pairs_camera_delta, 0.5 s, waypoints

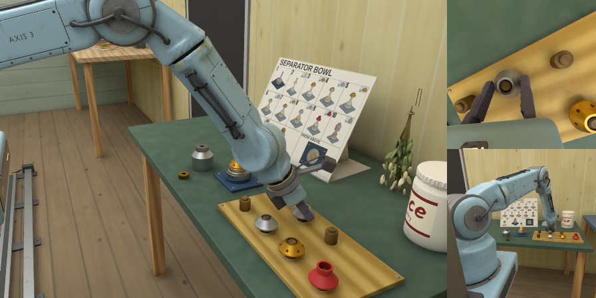R 174 135 783, 56 72 40, 19 37 -91, 46. Base. Camera 449, 0 -93 -38

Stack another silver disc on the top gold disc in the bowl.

position x=-19 y=-75 z=+1 rotation rx=+0.1 ry=-1.9 rz=-0.5 grip=-10 | base forward=+0 left=+0 turn_left=+0.0
